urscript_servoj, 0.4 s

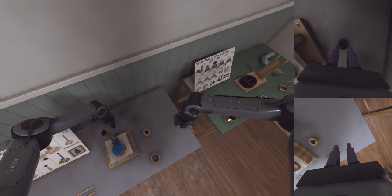R joints 89 35 -124 102 -56 -8 -23, 431 -201 218, 1 1 -100, -3 -100 -1, 24. L joints 62 31 -110 63 -49 -7 34, 478 272 60, 0 0 -100, 100 -1 0, 26. Torso joints 786. Base. Head 0 62. Camera 224 0 960, 47 0 -88, 0 -100 0
servoj([1.5472, 0.6041, -2.1599, 1.7830, -0.9743, -0.1410, -0.3947]) # right
rq_move(189) # right
servoj([1.0806, 0.5339, -1.9220, 1.1055, -0.8556, -0.1249, 0.5917]) # left
rq_move(185) # left
set_torso([0.786])
set_base([0.000, 0.000, 0.0000])
set_head([-0.0015, 1.0835])

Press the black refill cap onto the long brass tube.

servoj([1.0302, 0.4760, -1.9295, 0.9837, -0.8129, -0.0918, 0.5513]) # left
set_base([0.000, 0.000, -0.0001])
